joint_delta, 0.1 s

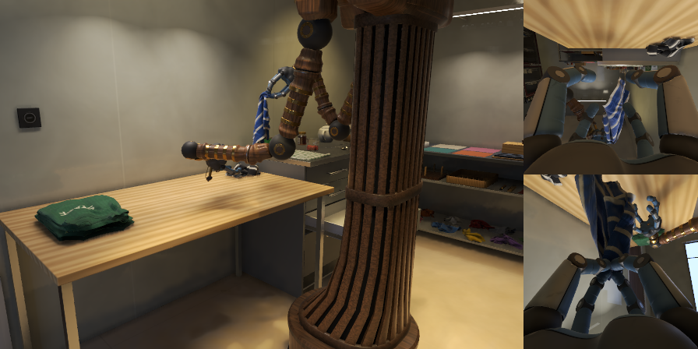R joints 7 20 -9 140 43 -116 -61, 583 -65 1299, 44 59 -67, -28 80 53, 8, tips 0 -13 174, 14 0 174, -1 14 174, -9 -3 172. L joints 6 12 22 80 67 -115 -142, 584 191 975, 2 -95 -31, 70 23 -67, 80, tips 0 50 179, 50 0 179, 0 -49 179, -50 0 179. Torso joints 549. Base. Camera -762 1408 1319, 67 -71 -22, -72 -69 0

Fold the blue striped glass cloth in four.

R500500500499500501499492t500522484i466501474m502468475r527503477 L499500500500500501500501t500499500i500500500m500500500r500500500 B500500500
